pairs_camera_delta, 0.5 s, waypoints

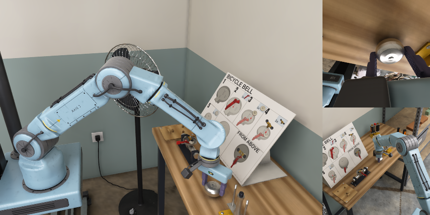R 151 253 851, -1 89 45, 74 31 -60, 56. Camera 642, 1 -89 -45

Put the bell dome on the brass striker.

position x=-18 y=-75 z=+35 rotation rx=+0.5 ry=-38.8 rz=-19.7 grip=-10
